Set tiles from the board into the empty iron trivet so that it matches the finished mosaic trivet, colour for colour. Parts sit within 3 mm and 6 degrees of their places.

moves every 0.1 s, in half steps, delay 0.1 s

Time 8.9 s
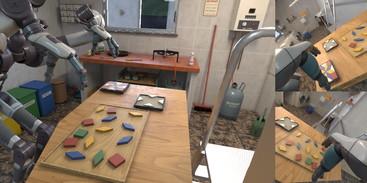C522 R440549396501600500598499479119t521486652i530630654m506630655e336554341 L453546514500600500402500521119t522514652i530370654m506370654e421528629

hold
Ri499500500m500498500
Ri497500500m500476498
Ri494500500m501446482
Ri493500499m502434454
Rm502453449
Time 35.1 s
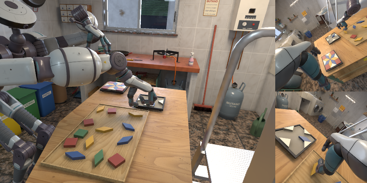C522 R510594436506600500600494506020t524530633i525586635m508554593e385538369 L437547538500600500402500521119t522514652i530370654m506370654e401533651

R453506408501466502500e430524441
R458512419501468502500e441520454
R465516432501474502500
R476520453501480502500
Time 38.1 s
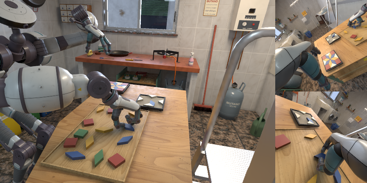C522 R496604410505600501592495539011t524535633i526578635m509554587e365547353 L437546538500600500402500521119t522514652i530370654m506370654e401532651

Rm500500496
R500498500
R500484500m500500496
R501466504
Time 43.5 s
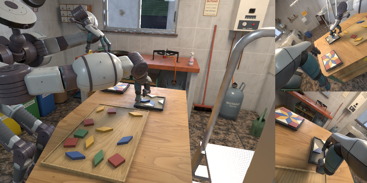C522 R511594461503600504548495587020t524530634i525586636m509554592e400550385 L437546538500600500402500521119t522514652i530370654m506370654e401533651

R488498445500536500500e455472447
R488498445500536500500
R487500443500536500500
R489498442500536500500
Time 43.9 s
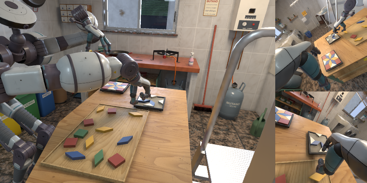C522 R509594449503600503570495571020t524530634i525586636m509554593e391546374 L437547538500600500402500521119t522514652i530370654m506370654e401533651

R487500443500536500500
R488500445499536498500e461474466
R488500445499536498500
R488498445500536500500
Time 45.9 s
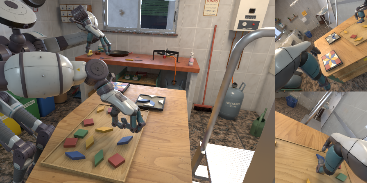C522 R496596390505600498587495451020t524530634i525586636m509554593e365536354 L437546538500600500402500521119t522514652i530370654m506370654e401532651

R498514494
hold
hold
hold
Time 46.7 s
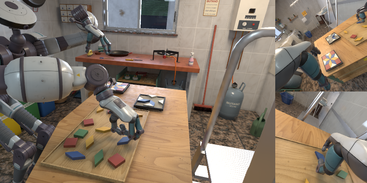C522 R495601387504600497585495448020t524530634i525586636m509554593e365537354 L437546538500600500402500521119t522514652i530370654m506370654e401533651

R500512500t500502499i500498499
R500508500t500501500i500498500
Rt500501499i500498499
R500502500t501504499i501496499m500500497
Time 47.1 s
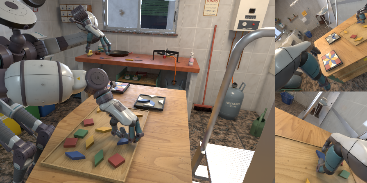C522 R495604387504600498585495448017t524532633i525585635m509554593e365539354 L437546538500600500402500521119t522514652i530370654m506370654e401533651

Rt500501500i500499500m500500501
Rt500503501i500496501m500500501
Rt500503501i500496501
Ri501495500
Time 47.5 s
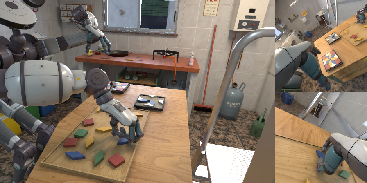C522 R495604387504600498585495448014t524534633i526582635m509554593e365539354 L437546538500600500402500521119t522514652i530370654m506370654e401533651

Rt500499500i500499500
Rt500501498i500497498m500500499
Rt500502498m500500496
Rt500504499i500496499
Ri501496499m500500496
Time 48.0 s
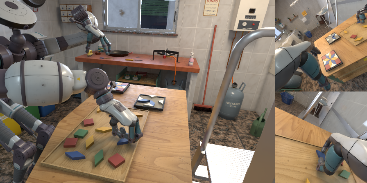C522 R495604387504600498585495448011t524535633i526579635m509554591e365539354 L437546538500600500402500521119t522514652i530370654m506370654e401533651

Rt500504499i501495498m500500496
Rt500505498i501494497m500500496
R500498500t501506498i501493497m500500496
R500480500
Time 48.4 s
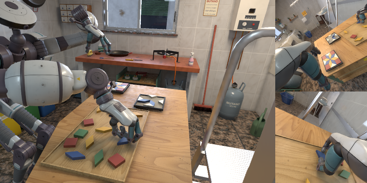C522 R495604387504600498585495448011t524535633i526579635m509554586e365539354 L437546538500600500402500521119t522514652i530370654m506370654e401533651

R502460506t501507497m500501497e501478504
R509446533500494500500e513468513
R515446565500488500500t500509497i501492497m500501497
R522464592500480500500
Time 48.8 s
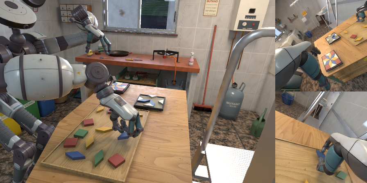C522 R496597390504600498586495449011t525535633i526579635m509555582e366535355 L437546537500600500402500521119t522514652i530370654m506370654e401532651

R528482604498472501500e544492532
R530494610500468500500i502491496m500500498e547494535
R530498610500466500500e546494535
R528500609500464500500e544500536
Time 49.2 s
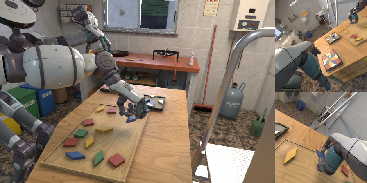C522 R502592411504600498594495466011t524536633i526579636m509556580e375533361 L437547538500600500402500521119t522514652i530370654m506370654e401532651

R528498611502464499500e544504538
R528500611502466499500e546502542
R528500611502466499500e547502546
R528500611502464499500e548504549
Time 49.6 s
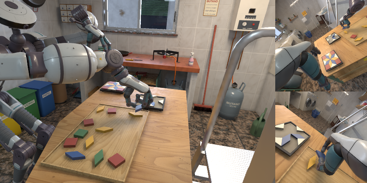C522 R508592434504600499600496491011t524535634i527579636m509556579e385533370 L437546538500600500402500521119t522514652i530370654m506370654e401533651

R528500611502464499500e549508553
R528500611501466497500e551512557
R528504609501466497500e549514559
R529504606502464499500
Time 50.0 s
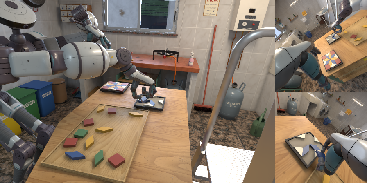C522 R514592458504600500598496517011t524535634i527579636m509556579e396534381 L437546538500600500402500521119t522514652i530370654m506370654e401533651

R527504601502466499500
R522518585502470499500
R518522566501474497500e529524543
R511528539501484497500e517518526
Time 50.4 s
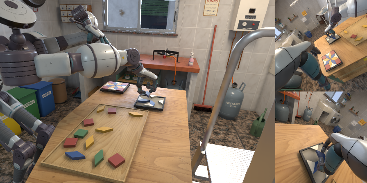C522 R520594479504600502591496541011t524535634i527579636m509556579e406539394 L437547538500600500402500521119t522514652i530370654m506370654e401532651

R506524519501492497500
R502514506
hold
hold
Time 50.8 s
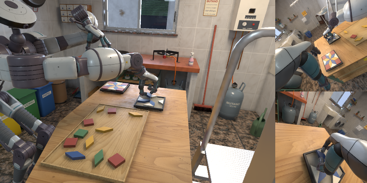C522 R522599485505600502587495548011t524535634i527579636m509556579e408542398 L437546538500600500402500521119t522514652i530370654m506370654e401532651

R500500500t502509497
hold
R500502500501502502500
R502504499501504502500
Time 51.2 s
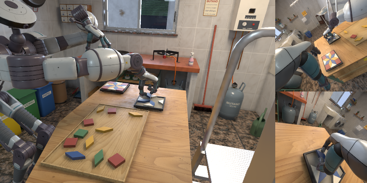C522 R522599485505600502588495548011t525536634i527579636m509556579e408542398 L437546538500600500402500521119t522514652i530370654m506370654e401532651

R502506499500504500500
R500508500
R500508500
R503506501
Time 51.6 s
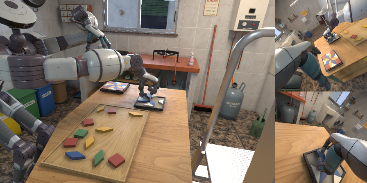C522 R522600485504600502589495546011t525536634i527579636m509556579e408542398 L437546538500600500402500521119t522514652i530370654m506370654e401532651

R503506501
R501506502
hold
hold
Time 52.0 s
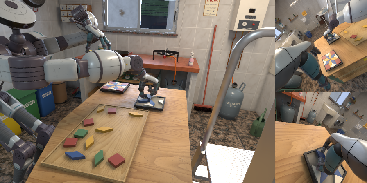C522 R522601485504600502589495546011t525535634i527578636m509556579e409543399 L437546538500600500402500521119t522514652i530370654m506370654e401532651

hold
Rt500505498i500496498
Rt500499500i500499500
Ri500501500
hold
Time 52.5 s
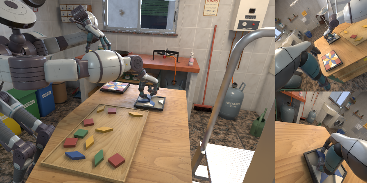C522 R522601485504600502589495546012t524535634i526578636m509556579e409543399 L437546538500600500402500521119t522514652i530370654m506370654e401532651

Rt500499500i500502500
Rt500498500i500502500
Rt500498500i500503500
hold
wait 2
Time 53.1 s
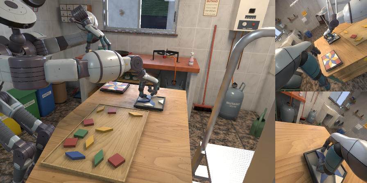C522 R522601485504600502589495546016t525533634i527582636m509556579e409543399 L437546538500600500402500521119t522514652i530370654m506370654e401532651

R499492496500502500500t500497500i499504500m500499502
R494476489500504500500m500499507
R484466470500510500500m500498509
R471468444500520500500m500499509e469468451
R461478427500528500500t500500499m500500507e459462440
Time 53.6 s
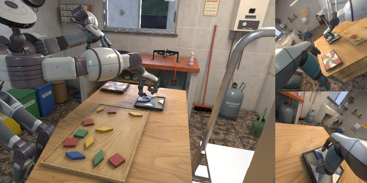C522 R522598484505600502590495544019t524530634i526585636m509554583e407541396 L438547538500600500402500521119t522514652i530370654m506370654e401532651

R456486420500534500500
R456492420501536502500m500501503
R456498420499536503500
R456500420499538503500e456480451
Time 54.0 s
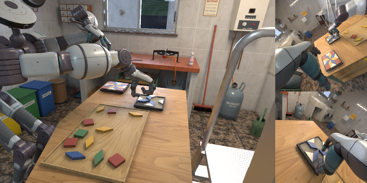C522 R513594468506600502597494523019t524530633i526586636m509554592e397535383 L437546538500600500402500521119t522514652i530370654m506370654e401533651

R456500420498538501500e458482455
R454500418498538501500e456484456
R454504418499538503500
R456498418499538503500
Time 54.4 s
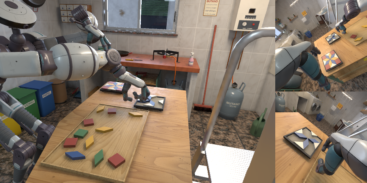C522 R502594449506600500600494492020t524530633i526586636m509554593e387532372 L437547538500600500402500521119t522514652i530370654m506370654e401533651

R456500420499536503500e461494466
R456500420499536503500e462494468
R456500420499538503500e463496470
R456500418496538501500e463494472
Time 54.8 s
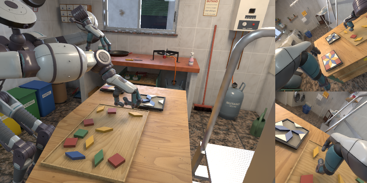C522 R492594432505600499594495466020t524530633i526586636m509554593e378531364 L437547538500600500402500521119t522514652i530370654m506370654e401532651

R456500418496538501500e464496474
R458500417499538503500e465494476
R456504418499538503500
R458498419499538503500
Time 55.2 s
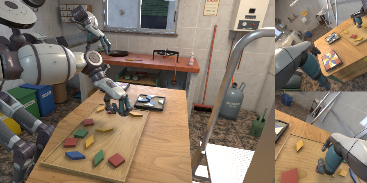C522 R483594414505600497581494441020t524530633i526586636m509554593e369531357 L437547538500600500402500521119t522514652i530370654m506370654e401533651

R456502418499538503500e465502478
R456500418499538503500e466500480
R456500418499536503500e466500482
R458502419499536503500e469504483
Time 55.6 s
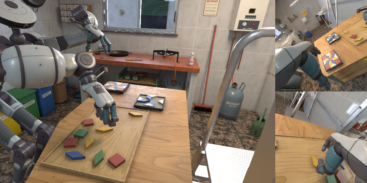C522 R474594399504600497564495423020t524530633i526586636m509554593e360531352 L437546538500600500402500521119t522514652i530370654m506370654e401532651

R458500417499538503500e469506483
R456502418499538503500e472504486
R456506418499538503500e472506486
R460512425499536503500e475508487
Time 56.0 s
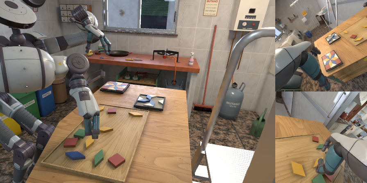C522 R463594380503600496538495408020t524530633i526586636m509554593e352532348 L437546538500600500402500521119t522514652i530370654m506370654e401532651

R465516434499530503500
R475522451499522503500
R486524471499512503500
R494522489
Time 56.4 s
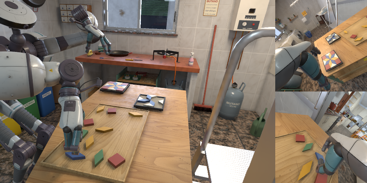C522 R456597366502600495516495401020t524530633i526586636m509554593e347535345 L437546538500600500402500521119t522514652i530370654m506370654e401533651

R499512496498502501500
R500502500
hold
hold
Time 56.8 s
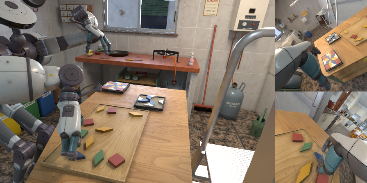C522 R455600364501600495514495401020t524530633i526586636m509554593e347536345 L437546538500600500402500521119t522514652i530370654m506370654e401533651

R499506503
R499514503501502502500
R499518503
R500516500t500501500i500498499
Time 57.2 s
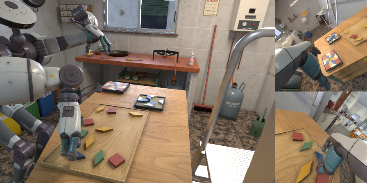C522 R455601365500600495514495401020t524530633i526586636m509554593e347537345 L437546538500600500402500521119t522514652i530370654m506370654e401533651

R500512500
R498508501t500504499i500496498m500500497
Rt499500500i500499500m499500500
R500500500t500500501i500501501m500500501
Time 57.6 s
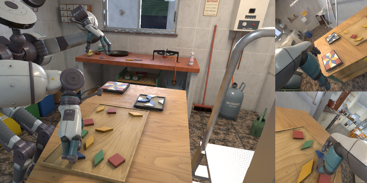C522 R455603365500600495513495401018t524531633i526584635m509554593e347538345 L437546538500600500402500521119t522514652i530370654m506370654e401533651

Rt500500501i500500501
Rt500504500i500496500
Rt500505500
Rt500505500i501495500
Ri501495500
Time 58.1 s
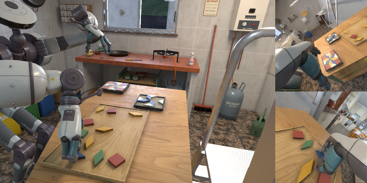C522 R455604365500600495513495401012t524535633i526580635m509554593e347538345 L437546538500600500402500521119t522514652i530370654m506370654e401533651

Rt500498499i500499499
Rt500502498i500496498m500500497
Rt501506497i501494497m500499496
Rt501507497i501494497
